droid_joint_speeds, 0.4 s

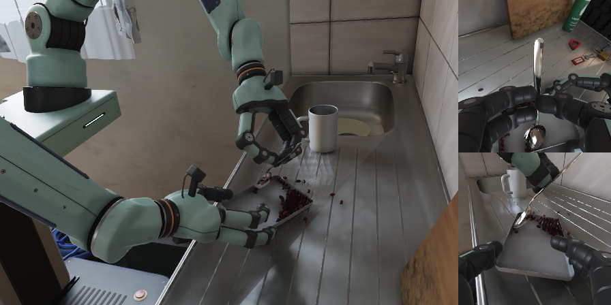R joints 25 58 14 110 87 39 -95, 668 -60 38, 44 79 -43, 85 -52 -8, 86, tips 0 -60 176, 15 32 177, -15 65 178. L joints -11 48 -8 102 78 26 -29, 726 -3 111, 39 -61 -69, -65 -72 27, 0, tips 0 12 159, 15 -6 160, -15 -7 160. Torso joints 542. Camera 865 -605 469, -32 82 -47, 94 31 -11

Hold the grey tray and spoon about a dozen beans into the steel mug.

[0.00, 0.00, 0.00, 0.00, 0.00, 0.00, 0.00, 0.53, 0.000, 0.000, 0.000, 0.000, 0.000, 0.000, 0.000, 0.000, 0.000, 0.00, 0.00, 0.00, 0.00, 0.00, 0.00, 0.00, 1.00, 0.000, 0.000, 0.000, 0.000, 0.000, 0.000, 0.000, 0.000, 0.000, 0.000]
